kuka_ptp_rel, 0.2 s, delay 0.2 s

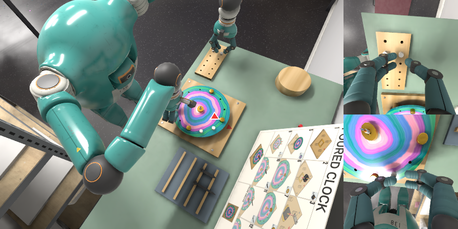R joints 109 53 -65 119 -84 95 -4, 405 -61 909, 0 2 -100, 9 -100 -2, 15, tips 0 -16 129, 12 15 130, -12 16 130. L joints 105 90 -73 118 -80 86 49, 449 295 901, 0 1 -100, 100 -6 0, 17, tips 0 17 145, 12 -16 147, -12 -17 147. Torso joints 389. Base. Camera 605 -329 1594, -27 33 -90, 88 46 -10

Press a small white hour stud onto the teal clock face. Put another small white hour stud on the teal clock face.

R: GRIP(14.8)
